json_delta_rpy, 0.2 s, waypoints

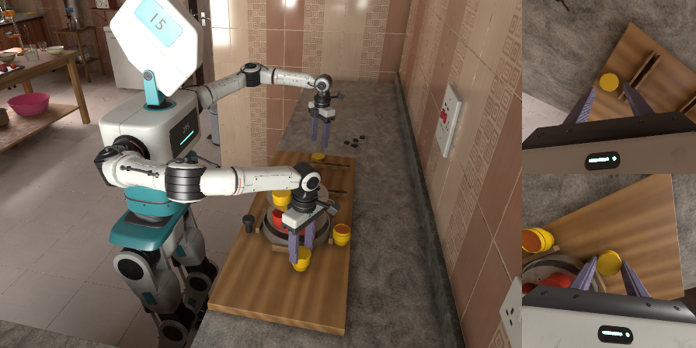R 556 -193 80, -1 2 -100, -49 -87 -1, 57. L 527 482 107, 0 0 -100, 66 -75 0, 69. Base. Camera 652 -1007 832, -22 83 -51, 97 25 -1

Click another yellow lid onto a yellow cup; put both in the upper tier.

{"right": {"position": {"x": 0.1, "y": 0.0, "z": 2.5}, "rotation": {"roll": 0.1, "pitch": 0.3, "yaw": 0.2}, "grip": 0.37}, "left": {"position": {"x": 1.2, "y": -0.5, "z": -0.1}, "rotation": {"roll": 0.0, "pitch": 0.1, "yaw": 0.0}}}
